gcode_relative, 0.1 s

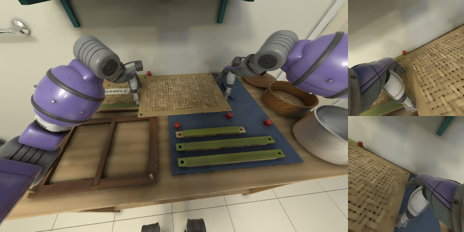R 584 -249 74, 1 13 -99, 100 -6 0, 92, tips 15 -7 124, 24 100 125, 6 101 125, -10 41 66. L 582 106 75, 1 -14 -99, -100 -6 0, 92, tips 15 7 124, 21 -100 125, 4 -100 125, -12 -101 122. Base. Head -5 50. Camera 190 -7 383, 64 -6 -77, -9 -100 0

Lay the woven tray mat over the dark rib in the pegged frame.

T1 G91 G1 X-9.2 Y13.2 Z-0.1 A0.0 B0.0 C0.0 S91.9
T2 G91 G1 X-9.3 Y13.2 Z0.5 A0.0 B0.0 C0.0 S91.8
